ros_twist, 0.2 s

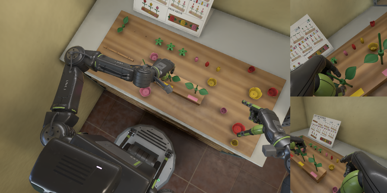R 419 -318 277, -9 53 -84, 95 30 8, 72, tips 15 -12 123, 16 105 124, 6 44 74, -10 40 66, -22 39 60. L 480 10 139, 1 -12 -99, -99 11 -2, 11, tips 15 -28 124, 15 -66 125, 7 -43 72, -10 -41 66, -21 -40 59. Base. Camera 231 -142 1017, 12 22 -97, 49 -86 -14

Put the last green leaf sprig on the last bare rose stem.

right_twist: {linear: {x: 0.000, y: 0.000, z: 0.000}, angular: {x: 0.00, y: 0.00, z: 0.00}}
right_gripper: {position: 0.072}
right_thumb: {thumb_x: 0.000, thumb_y: 0.000, thumb_z: 0.000}
right_index: {index_x: 0.000, index_y: 0.000, index_z: 0.000}
right_middle: {middle_x: 0.000, middle_y: 0.000, middle_z: 0.000}
right_ring: {ring_x: 0.000, ring_y: 0.000, ring_z: 0.000}
right_little: {little_x: 0.000, little_y: 0.000, little_z: 0.000}
left_twist: {linear: {x: -0.002, y: 0.002, z: 0.107}, angular: {x: 0.00, y: 0.00, z: 0.00}}
left_gripper: {position: 0.014}
left_thumb: {thumb_x: 0.000, thumb_y: 0.005, thumb_z: -0.003}
left_index: {index_x: 0.000, index_y: 0.000, index_z: 0.000}
left_middle: {middle_x: 0.004, middle_y: -0.004, middle_z: 0.006}
left_ring: {ring_x: 0.000, ring_y: 0.000, ring_z: 0.000}
left_little: {little_x: 0.000, little_y: 0.000, little_z: 0.000}
cmd_vel: {linear: {x: 0.000, y: 0.000}, angular: {z: 0.00}}
